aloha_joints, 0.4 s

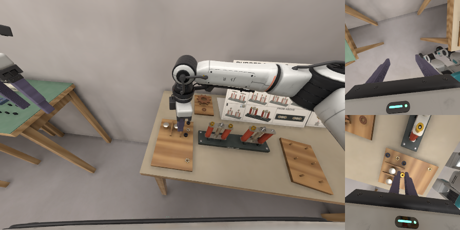R joints 90 19 -91 95 -91 89 -17, 446 -39 88, 1 0 -100, -100 -4 -1, 15. L joints -34 114 41 91 110 -94 4, 434 453 229, 0 0 -100, -22 -98 0, 92. Torso joints 380. Base. Head -1 48. Camera 149 -1 497, 67 -1 -75, -2 -100 0
[-0.601, 1.990, 0.722, 1.584, 1.914, -1.636, 0.065, 0.72, 1.567, 0.340, -1.590, 1.657, -1.584, 1.546, -0.293, 0.12, 0.380, 0.000, 0.000, 0.000, -0.016, 0.842]

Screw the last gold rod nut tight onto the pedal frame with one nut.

[-0.601, 1.990, 0.722, 1.584, 1.913, -1.636, 0.066, 0.72, 1.656, 0.618, -1.500, 1.830, -1.471, 1.668, -0.871, 0.00, 0.380, 0.000, 0.000, 0.000, -0.016, 0.842]
